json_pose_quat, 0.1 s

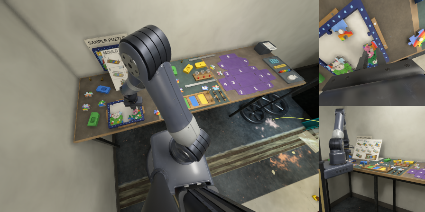R 381 255 54, 0 -1 -100, -9 -100 1, 25. Base. Camera 25 145 732, 46 -7 -89, -15 -99 0
{"arm": {"position": [0.381, 0.255, 0.054], "rotation": [0.004, 0.999, -0.046, 0.000], "gripper": 0.025}, "base": [0.000, 0.000, 0.000]}

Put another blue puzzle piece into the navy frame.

{"arm": {"position": [0.384, 0.239, 0.093], "rotation": [0.004, 0.999, -0.041, -0.001]}}
